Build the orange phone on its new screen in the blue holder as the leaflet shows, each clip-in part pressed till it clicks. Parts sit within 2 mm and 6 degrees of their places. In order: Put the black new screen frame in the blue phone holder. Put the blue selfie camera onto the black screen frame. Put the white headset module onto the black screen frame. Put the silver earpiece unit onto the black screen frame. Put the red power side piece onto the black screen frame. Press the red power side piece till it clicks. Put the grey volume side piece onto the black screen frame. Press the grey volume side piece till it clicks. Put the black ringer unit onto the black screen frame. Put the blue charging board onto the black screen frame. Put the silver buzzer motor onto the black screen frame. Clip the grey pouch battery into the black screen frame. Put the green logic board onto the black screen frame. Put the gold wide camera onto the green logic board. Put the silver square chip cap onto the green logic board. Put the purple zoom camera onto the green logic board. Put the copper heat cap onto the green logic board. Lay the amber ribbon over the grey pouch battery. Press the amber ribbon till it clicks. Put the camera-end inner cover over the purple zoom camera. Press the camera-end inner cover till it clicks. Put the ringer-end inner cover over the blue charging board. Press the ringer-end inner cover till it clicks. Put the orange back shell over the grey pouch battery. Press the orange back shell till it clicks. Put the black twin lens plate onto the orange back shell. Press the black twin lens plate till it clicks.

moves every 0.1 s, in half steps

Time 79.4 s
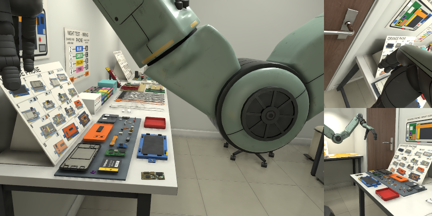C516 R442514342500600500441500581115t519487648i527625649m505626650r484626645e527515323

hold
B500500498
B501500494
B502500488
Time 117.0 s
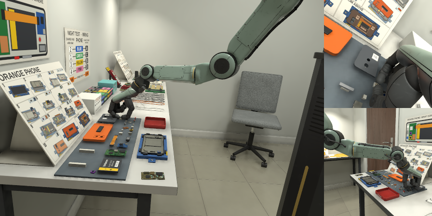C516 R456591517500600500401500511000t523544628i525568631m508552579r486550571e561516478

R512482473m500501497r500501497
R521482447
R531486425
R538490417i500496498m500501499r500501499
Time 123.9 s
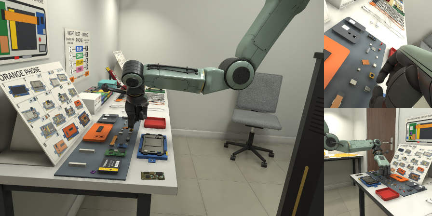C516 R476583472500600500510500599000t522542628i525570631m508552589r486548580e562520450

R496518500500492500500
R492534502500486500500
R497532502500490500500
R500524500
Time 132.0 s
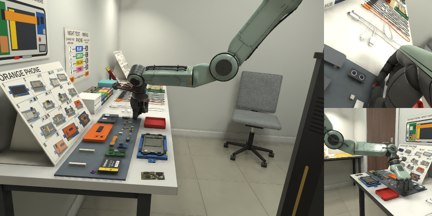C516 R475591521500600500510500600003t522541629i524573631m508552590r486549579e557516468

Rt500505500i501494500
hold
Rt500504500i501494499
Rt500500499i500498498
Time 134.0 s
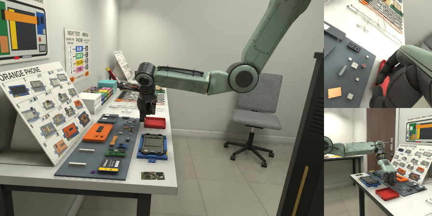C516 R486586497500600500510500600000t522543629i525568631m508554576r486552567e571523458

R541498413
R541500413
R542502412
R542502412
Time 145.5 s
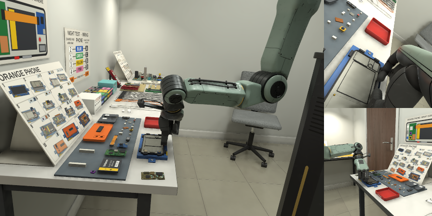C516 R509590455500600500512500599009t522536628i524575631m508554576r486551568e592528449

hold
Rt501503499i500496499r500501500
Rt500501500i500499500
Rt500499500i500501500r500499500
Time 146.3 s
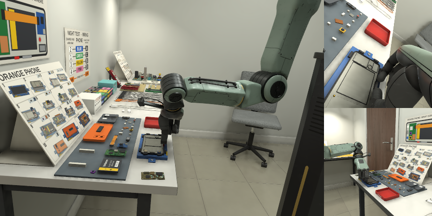C516 R508589455500600500512500599005t523538628i524573629m508552586r487548576e592528449

Rt500500501i500499501m500500504r500500503
Rt500498501m500500502
Rt500506498i501494498m500500499r500500501
Rt499500500i500501500m500500501r500500501
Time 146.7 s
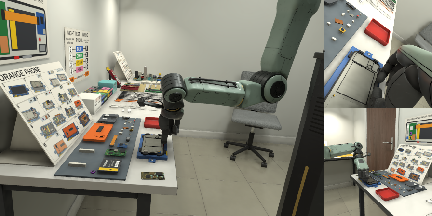C516 R509589455500600500512500599003t523540628i524570630m508552588r487548579e592528449

R500504500t499501501
R500510500i499504502m500500502
R501512497
R501512497
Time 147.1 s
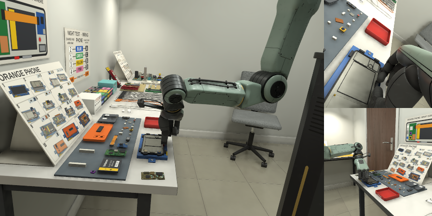C516 R508590455500600500512500599002t522541628i524572630m508552590r487548580e591528449

R501516497
R501516497t501499501
R501516497i500500502
Rt501498502
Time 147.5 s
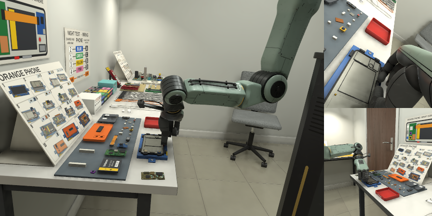C516 R508590455499600500512500599002t522542627i524573629m508552590r487548580e591528449

hold
Rt501498503i499499503
Rt501496503i499501503
R501510497
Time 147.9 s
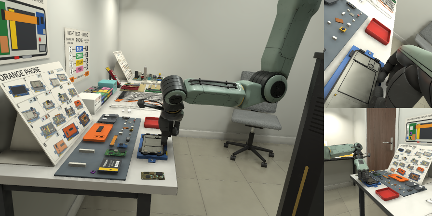C516 R508590455499600500512500599002t522541628i524572630m508552590r487548580e591528449

R501504497t502494503i499503503
Rt501489503i498508503
Rt501489502i498509502
R502506499t500490502i498509502
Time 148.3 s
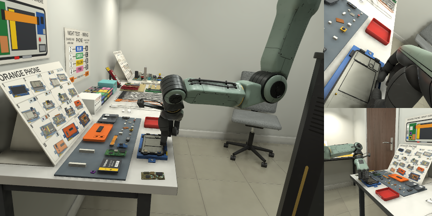C516 R508590455499600500512500599011t523534629i523576631m508552590r487548580e591528449

Ri498508502
Ri499505501
R503504501t500496501i500501500
R502494499t500497501
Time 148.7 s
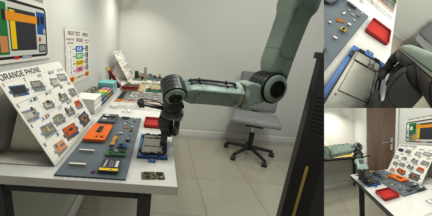C516 R508590455500600500512500599017t523531629i523582632m508552590r487548580e591528449

R500484500t499499500i500498499
R494478501t499505499i501494499
R486480503500498500500t499506499i501494499
R479484503500484500500i501494499
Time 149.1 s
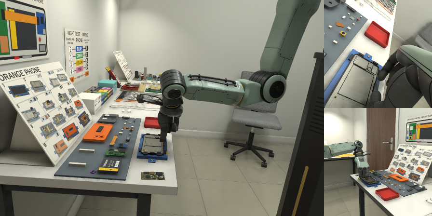C516 R507586455500600500511500599013t522533629i523577631m508552590r487548580e590528449

R474490503500470500500i500496500
R474492503500464500500t500502500
R475492505501462502500t500502500i500499500
R475494505501462502500t500503500
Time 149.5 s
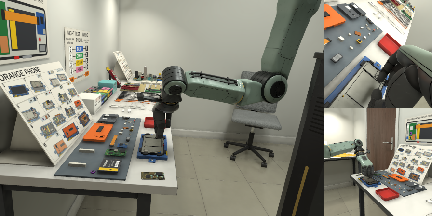C516 R501584456500600500485500599008t522536629i524573631m508552590r487548580e593529450

R472496504500464500500t500499500i500499500
R472496504500464500500t501503498i501495498m500500499r500500499
R475498505501462502500t500500499i500499500m500501500r500500501
R475498505499462503500i500499500r500501500
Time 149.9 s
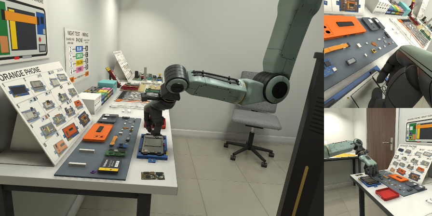C516 R495583457501600500458500591004t523538628i524570630m508552589r487548579e595529451

R474498503499464503500t500505498i500496498m500500498r500501498
R472498504499464503500t500502501i500502501m500500501r500501500
R472498504500464500500i500503501m500500501r500499501
R473498506500464500500
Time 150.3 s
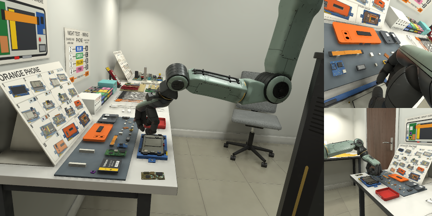C516 R489582458501600500434500575003t522540628i524572631m508553589r487549579e597529452

R474498503499464503500
R475498505499462503500
R473500506499462503500
R472500504498464501500
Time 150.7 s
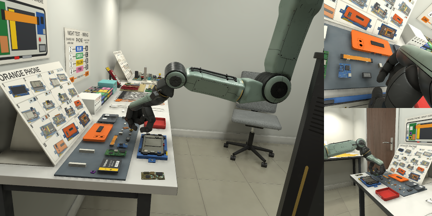C516 R483582459500600500415500553004t522540629i524573631m508553590r487548580e597529453

R474500503500464500500
R472500504501464502500
R473502506499464503500
R473502506498464501500
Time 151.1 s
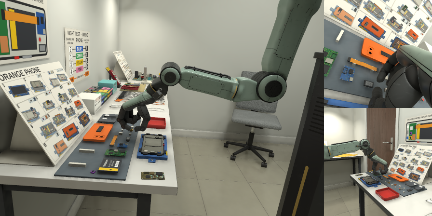C516 R477582460500600500404500527004t522540629i524573631m508553590r487548580e593529454

R475504505500466500500
R485502502500480500500
R496500500498494501500
hold
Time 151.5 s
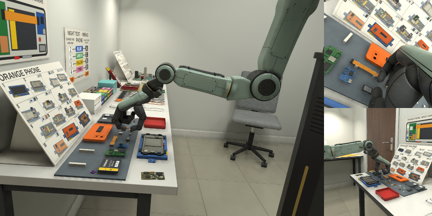C516 R473583460500600500401500511004t522540629i524573631m508553590r487548580e590528455

hold
R502518495500498500500
R500536488
R500534491
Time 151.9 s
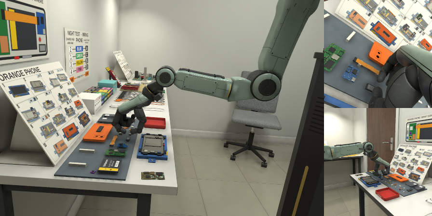C516 R474587459500600500400500510004t522540629i524573631m508553590r487548580e590528455

R499524498
R500516500
R501510502
hold
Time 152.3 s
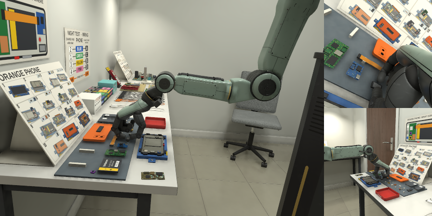C516 R473591459500600500400500510004t522540629i524573631m508553590r487548580e590528455

hold
Rt500502500i500498500
Rt500505500i500495500
Ri500495500
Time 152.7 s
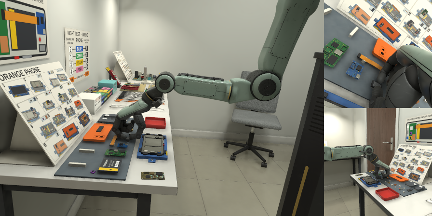C516 R473591459500600500400500510000t522542629i524571631m508553590r487548580e590528455

Rt500504500i501495500
Rt500500498i500498498m500500499r500500499
Rt500503497i501496497m500500497r500500497
Rm500499496r500500496
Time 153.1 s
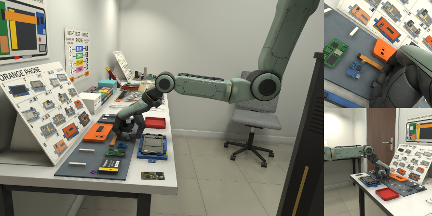C516 R473591459500600500400500510000t522542628i524570631m508553588r487548578e590528455

Rt501505498i501496498m500500496r500500496
Rm500500496r500500496
Rm500500496r500500497
Rm500500496r500500497
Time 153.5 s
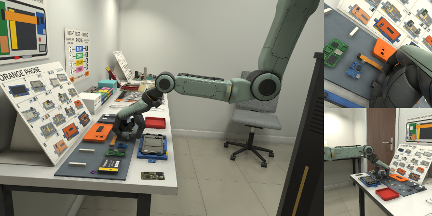C516 R473591459500600500400500510000t522542628i525570631m508553583r487548573e590528455

Rm500500496r500501497
R499494498
R502486499m500500496r500501497
R514482504
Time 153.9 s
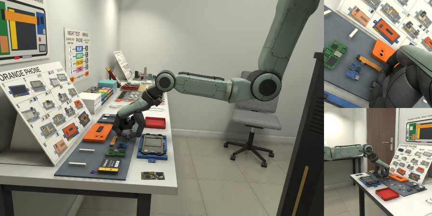C516 R474589459500600500400500510000t522542628i525570631m508553578r487549570e590528455

R529482511
R549484518m500501498r500501498
R566488523
R574494525
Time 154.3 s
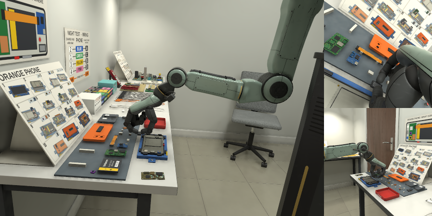C516 R486586463500600500400500510001t522542628i525570631m508554575r487550568e600529455

R575500527r500502499
R575506527
R571510524
R551514517
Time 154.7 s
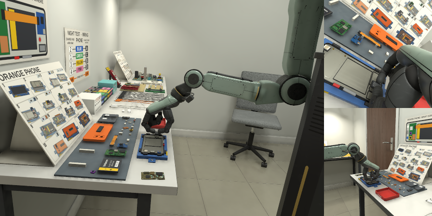C516 R502587468500600500400500510001t522542628i525570631m508554575r487552567e615529452

R531514510
R514510504
hold
hold
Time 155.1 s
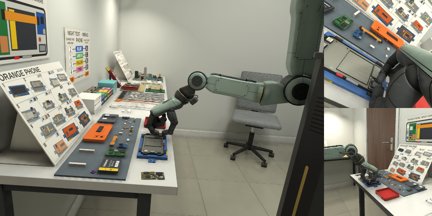C516 R504589469500600500400500510001t522542628i525570631m508554575r487552567e619529451

hold
R500504500
R500506500
R500508500
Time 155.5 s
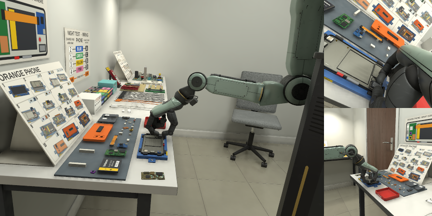C516 R504590469500600500400500510001t522542628i525570631m508554575r487552567e618529451

R500506500
R500504500
hold
hold
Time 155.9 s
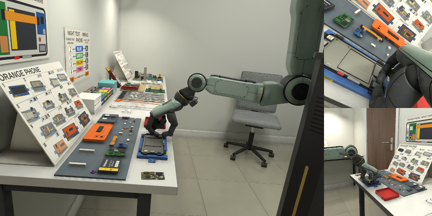C516 R504590469500600500400500510001t522542629i525570631m508554575r487552567e618529451

Rt500503499
Rt500501500i500499500
R502498499t500499500i500501500
R502490499
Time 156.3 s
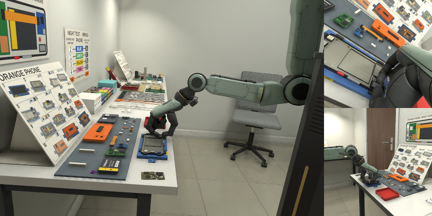C516 R504590469500600500400500510001t522542629i525570631m508554575r487552567e618529451

R500482500t500500499
R493478495t500501500m500499505r500498504
R485480490500502500500m500498508r500497507
R478484485500514500500m500498509r500497509
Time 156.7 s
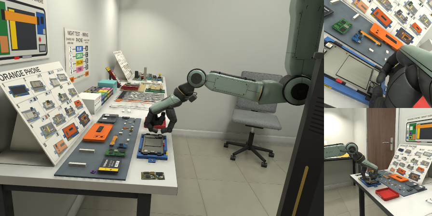C516 R502585468500600500401500512000t522542628i525571631m508552582r487549572e618529452

R475488484500530500500m500500507r500498507
R476490481500536500500m500501506r500499505
R476492481500536500500r500500503
R473494481500536500500r500500502
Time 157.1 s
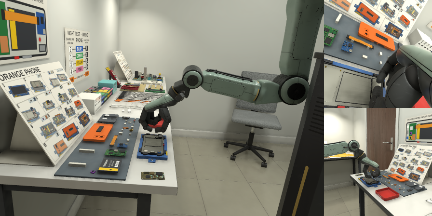C516 R497583464500600500408500538000t522542629i525571631m508552589r487548579e613529454

R473496481500536500500
R476496481502536499500r500500501
R475496480500536500500m500500501
R475498480500536500500
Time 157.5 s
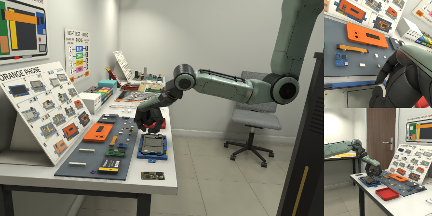C516 R491583459500600500422500563000t522542629i525571631m508553589r487548580e604530454

R476498481500538500500
R473496481500538500500
R473498481499536498500
R473498481499536498500
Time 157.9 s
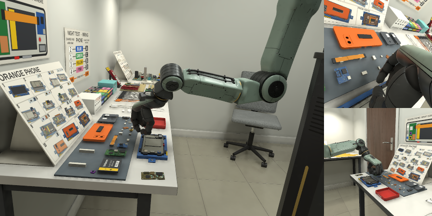C516 R485582455500600500443500582000t522542629i525571631m508553590r487548580e592529451

R476498481502536499500
R475498480502536499500
R473500481500536500500
R474500482500536500500
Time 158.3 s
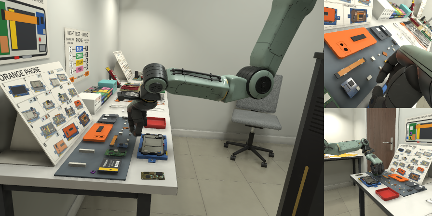C516 R480582451500600500469500595000t522542629i525571631m508553590r487548580e578525446

R476500481499536498500
R475500480499536498500
R473500481500536500500
R474502482500536500500
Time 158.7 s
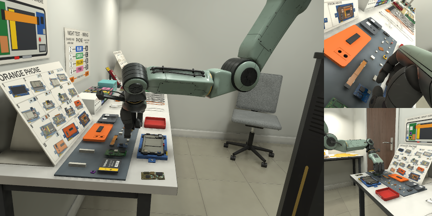C516 R474583447500600500497500600000t522542629i525571631m508553590r487548580e563519441

R477502483499532498500
R487500489499520498500
hold
hold
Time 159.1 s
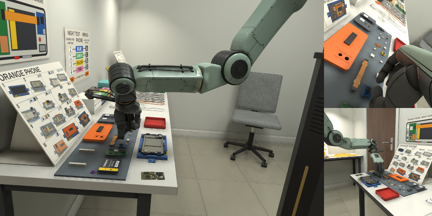C516 R471583445500600500510500600000t522542629i525571631m508553590r487548580e554514438

hold
R496518500
R491536500
R494534501
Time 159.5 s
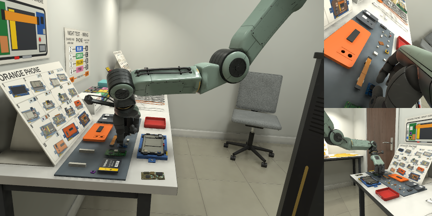C516 R471588445501600500510500600000t522542629i525571631m508553590r487548580e552513438

R498522501
R501514502
R500510500
hold
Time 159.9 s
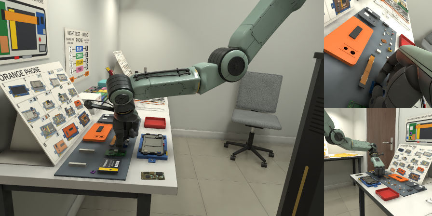C516 R470591445501600500509500600000t522542628i525571631m508553590r487548580e551512438

hold
Rt500501500i500498500
Rt500504500i500495500
Ri500495500
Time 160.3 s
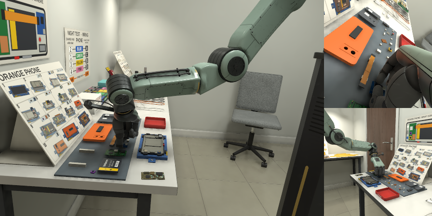C516 R470591445500600500509500600000t522544629i524568631m508553590r487548580e551512438

Rt500499500i500499500
Rt500502498i500498498m500500499r500500499
Rt501504497i501496497m500499496r500500496
hold
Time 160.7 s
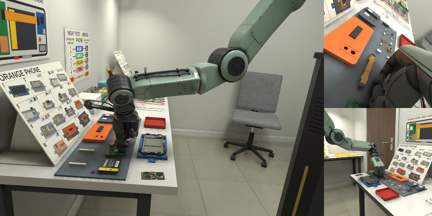C516 R470591445500600500509500600000t522544628i525568631m508552587r487548577e551512438

Rm500500496r500500496
Rt500504499m500500496r500500497
Rm500500496r500500497
Rm500500496r500501497
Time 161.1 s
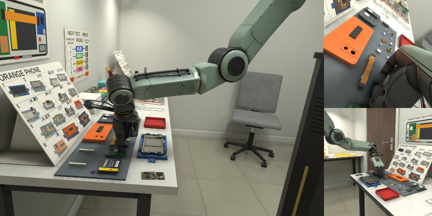C516 R470591445500600500509500600000t522544628i525568631m508552582r487548573e551512438

Rm500500496r500501497
R501494502
R504488503m500500497r500501497
R510482510
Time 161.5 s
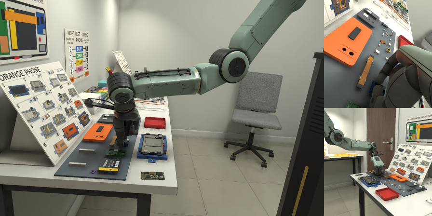C516 R471589445500600500509500600000t522544629i525568631m508552578r487550570e552513438

R519480522m500501498r500501498
R535482538
R550488552m500502498r500502499
R557494560
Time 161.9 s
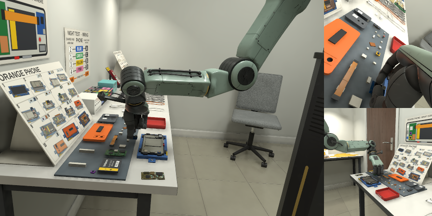C516 R479586455500600500509500600000t522544629i525568631m508554576r487551568e562519443

R557498560
R556502558
R552508556
R540512542
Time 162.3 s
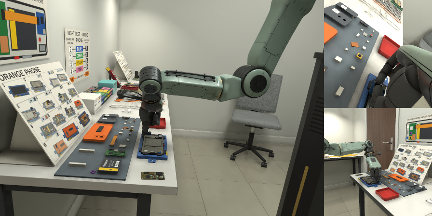C516 R491586467500600499509501600000t522544629i525568631m508554575r487552568e576525449

R525512525
R510508510
hold
hold
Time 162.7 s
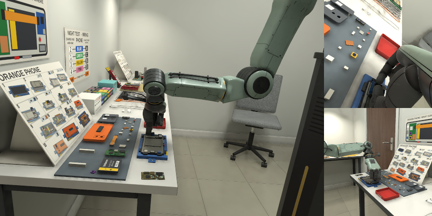C516 R493588469500600500509500600000t522544629i525568631m508554575r487552568e580526450

hold
R503504501500498504500
R505510502
R505512502499498503500t501505497
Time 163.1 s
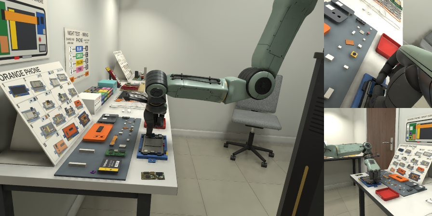C516 R494589469498600500508500600000t522544629i525568631m508554575r487552568e581526450

R503510501
hold
hold
R500498500
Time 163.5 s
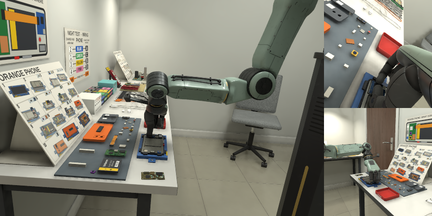C516 R494590469498600500508501600000t522544628i525568630m508554575r487552568e582527451

R500494500
R499494498
R499498498
R499504498
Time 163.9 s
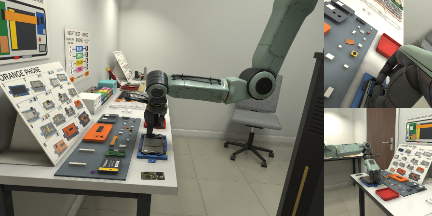C516 R494589469498600500508501600000t522544628i525568630m508554575r487552568e582527451

R500506500
R500504500
hold
hold
